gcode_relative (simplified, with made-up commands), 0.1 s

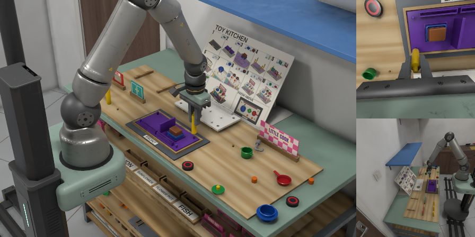R 453 -33 106, 0 0 -100, 0 100 0, 17. Base. Camera -540 -1153 1094, 53 65 -55, 77 -64 0

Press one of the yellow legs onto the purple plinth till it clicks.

G91 G1 X-0.1 Y-0.3 Z-1.3 A0.0 B0.0 C0.0 S0.0
